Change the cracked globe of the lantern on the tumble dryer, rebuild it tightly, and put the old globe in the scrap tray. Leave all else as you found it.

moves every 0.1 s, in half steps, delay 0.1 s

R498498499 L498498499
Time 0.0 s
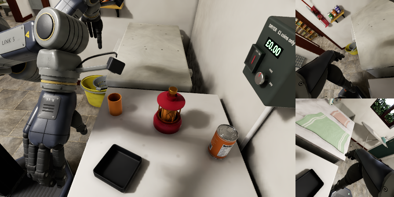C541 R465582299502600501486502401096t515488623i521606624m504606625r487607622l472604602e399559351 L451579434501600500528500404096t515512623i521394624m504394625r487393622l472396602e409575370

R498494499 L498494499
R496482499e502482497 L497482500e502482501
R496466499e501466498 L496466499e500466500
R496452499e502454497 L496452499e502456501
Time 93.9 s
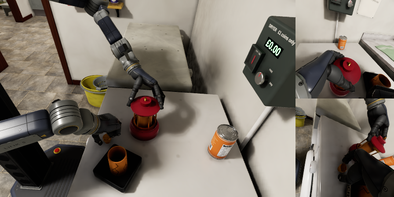C541 R470631345500600500561500579044t515517625i524576625m506577625r490540566l479539560e388588289 L504606363493566425400501510096t515511623i520395624m504405626r488407622l473407608e444553470

hold
Rt500505499i500496500m500497500
Rt500513499i500489500m500489500
Rt500512500i500489500m500489500
Rt500501500i500501500m500501500 Lt500480504
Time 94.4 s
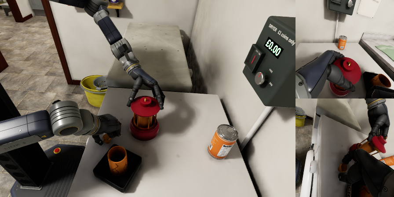C541 R470631345500600500561500579031t515524624i524569625m506570625r490540566l479539560e388588289 L504606363493566425400501510096t515511624i520395624m504405626r488407622l473407608e444553470

Rt501505499i500499499m500499499r500500499l500501499
Rt501512496i499495498m500496498r500500497l500500497
Rt502520494i499488498m500489497l501500497
Rr500500497l501500497
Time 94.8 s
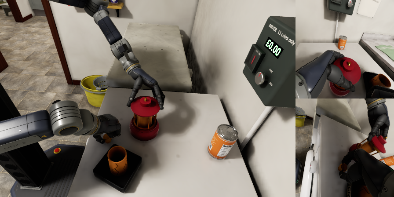C541 R470631345500600500561500579025t515528624i524568625m506568624r490540565l479539559e388588289 L504606363493566425400501510096t515511623i520395624m504405626r488407622l473407608e444553470

Rt501516496i499490498r500500497l501501497
hold
Rr500500497l500500498
Rt502517495r500500497l500500498
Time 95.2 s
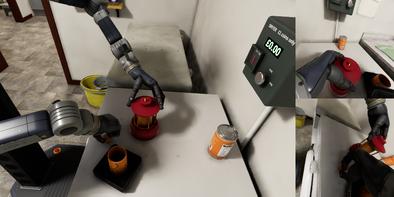C541 R470631345500600500561500579023t515529624i524567625m506567624r491540561l479540555e388588289 L504606363493566425400501510096t515511623i520395624m504405626r488407622l473407608e444553470

hold
R497500500r499501497l500501498
hold
R497498500 L497500500t499485503i500509502m501506500l500499500
R497482500500498500500r500501499l500501499 Lt500495501i500503501m500502500
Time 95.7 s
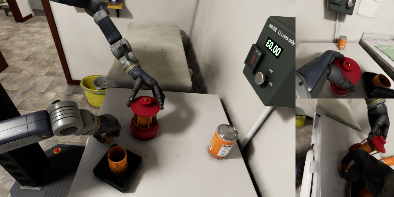C541 R470631345500600500561500579023t515529624i524567625m506567624r490541557l479541552e388588289 L504606363493566425400501510096t515511623i520395624m504405626r488407622l473407608e444553470

R497460500500494500500 Lt500501500i500499500m500499500r500499500
R497436500500484500500e537474467 Lt500502499i500498499m500498500r500497500l500498499
R500416500501474498500r500501499 Lt500503499i500497498m500497500r500496500l500497499
R500404500501468498500 Lt500504498i500496497m500496500r500495500l500496498
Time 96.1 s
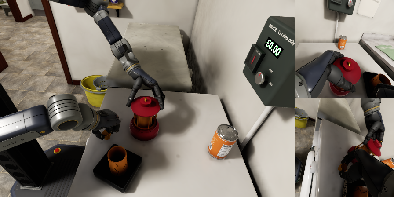C541 R470623345500600500557500582023t515529624i524567625m506567624r490542557l478541551e391586285 L504607363493566425400500510096t515512623i521393623m503403626r488406622l473406607e444553470

R497400500500466500500 L499498504t500510494i500488492m500481494r500481495l500489494
R497400500500464500500 L500496522t499512493i500487491m501483493r500478492l499480487
R500404503500464500500 L500498542t497509494i500492495m501484492
R510414507499466502500e577440481 L502520550t500504497i500498499r500491495
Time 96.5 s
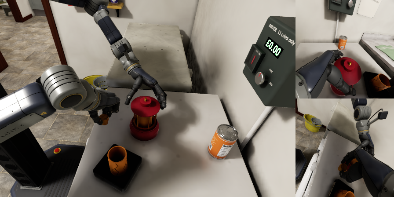C541 R470602345500600500534500594023t515529624i524567625m506567624r490542556l478541551e405576277 L504606364493566425400501510096t515521618i521383617m503388622r488389618l472394601e444552471

R522428513499466502500e582438491 L505544545497500500500t501501499m500496498
R541448521500466500500 L504552522
R560468530500466500500 L501544498499500502500
R576486538502466501500 L499526492
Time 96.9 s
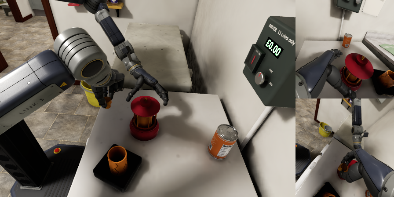C541 R475587348500600500508500600023t515529624i524567625m506567624r490542556l478541551e422563275 L505614373493565424400501509096t515525615i521381616m504381617r488380613l472385594e443550474

R585496542500466500500
R587502543501468498500
R581502542501470498500
R560500532500478497500
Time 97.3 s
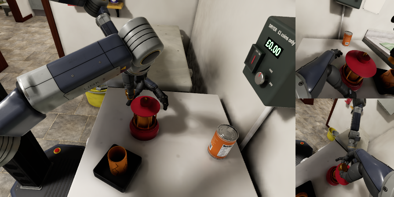C541 R494585356499600500483500598023t515529624i524567625m506567624r490542556l478541551e441553289 L505617372493565424400500510096t515525615i521381616m504381617r488380613l472385594e443552472

R540500520500486497500e536464550 L496498499
R520500507500492500500
Rt503517495r500501500
hold
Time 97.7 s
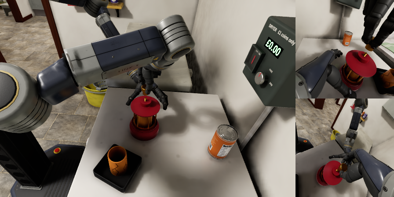C541 R504585362499600500470500595023t515529624i524567625m506567624r490542556l478541551e450546300 L505617372493565424400500510096t515525615i521381616m504381617r488380613l472385594e443552472

R497500498500502497500
hold
hold
R497500500500492500500 L496514488
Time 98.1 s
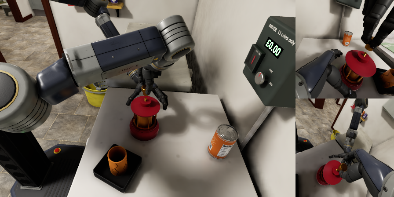C541 R504586362500600500470500596023t516529624i524567625m506567624r490543556l478541551e450546300 L505617372493565424400500510096t515525615i521381616m504381617r488380613l472385594e443552472

R496500499500484500500 L496528475
R497502498500476500500 L495538465
R498504499500470500500 L495542465t500498502i500504503m500504503r500504503l500504503
R498504499500468500500 L494538467t500489507i500512508m500512508r500512508l500511508
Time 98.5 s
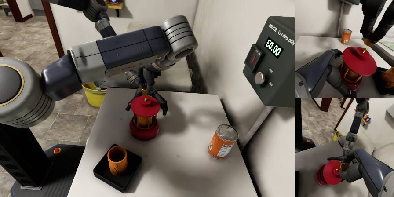C541 R504586361500600500457500591023t516529624i524567625m506567624r490543556l478541551e452544304 L505624366492565424400500510096t515525615i521381616m504381617r488380613l472385594e442561466

R497502500500466500500 L496528475t500488507m500512507l500511508
R497504500500466500500 L496514488i500514507m500513505r500513505l500508505
R497504500498466499500 L498502496t500491503i500512503m500512501r500513502l500505503
R496504499498466499500 Lt500498501i500506502m500501500
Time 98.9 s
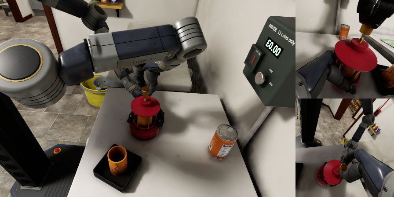C541 R504587361500600501439500579023t516529624i524567625m506567624r490543556l478541551e455541311 L504629362492565424400500510096t515516622i521393624m504392624r488392621l472398603e441564462

R497504498500468500500 Lt500495502i500498499r500501501l499499500
R497502498500476500500 L496500499t499485504i500499500m500501501r500501501
R496500499500482500500 Lt500476505i500506502m500505501
Lt500476505i500509503m500507501
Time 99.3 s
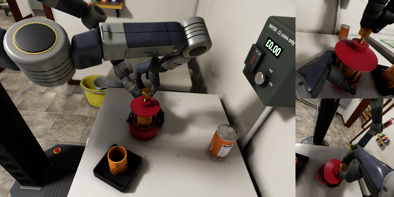C541 R504589361500600500421500562023t516529624i524567625m506567624r490543556l478541551e457536322 L504629362493564424400500510096t516514622i521396625m504391624r487395621l472401605e441565462

Lt499477504i500513503m500514501r500504501l500499500
L498500499500500500500t498476504i500515503r500505501l500502501
Lt498475505i499513503
hold
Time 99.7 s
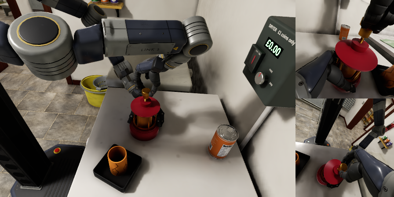C541 R504589361500600500420500560023t516529624i524567625m506567624r490543556l478541551e457536323 L504629362493564424400500510096t516513623i521399626m504393624r487396621l472401605e441565462

hold
L497502498
hold
R494498498
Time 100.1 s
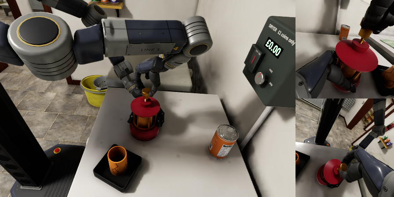C541 R504589361500600500420500560023t516529624i524567625m506567624r490543556l478541551e457536323 L504629362493564424400500510096t517513623i521398625m504393624r487396621l472402606e441565462

R492498497
Lt496475505m500512502r501504501
hold
hold
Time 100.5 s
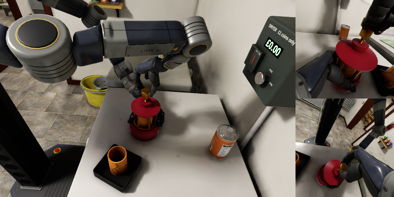C541 R504589361500600500420500560023t516529624i524567625m506567624r490543556l478541551e457536322 L505629362493564424400500509096t517513623i521398625m504392625r487395621l472403606e441565462

Lt494476504m500513501r501504501
R497500498500502500500t501516495m499494498
R498500496500508500500
R498502496500512500500
R497502498500514500500
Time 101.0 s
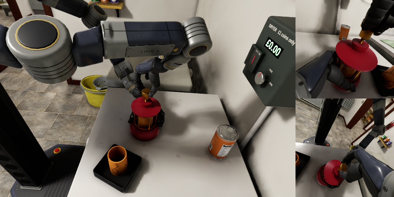C541 R504589361500600500422500562023t515529624i524567625m506567624r490543556l478541551e457537321 L505629362493564424400500509096t516512623i521398625m504392625r487395621l472403606e442564462

R496502499500514500500
R496502499500514500500
R496504499500514500500
R497504498500514500500 Lt493477504m501513502r501504501
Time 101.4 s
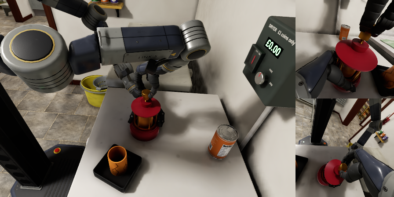C541 R504590361500600500429500571023t515529624i524567625m506567624r490543556l478541551e456540316 L505629362493564424400500509096t516512623i521398625m504392625r487395621l472403606e442564462

R496500499501510498500e499502484
R496498499501506498500
R496498499
Rt502515495
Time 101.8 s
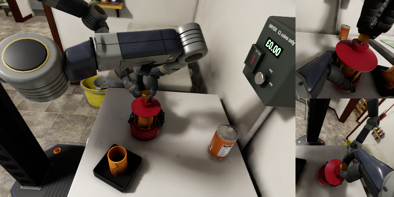C541 R504590361500600500434500575023t515529624i524567625m506567624r490543556l478541551e455541313 L505629362493564424400499509096t516512623i521398625m505392625r488395622l472402606e442564462

hold
hold
R496502499
R497506498
R497508498
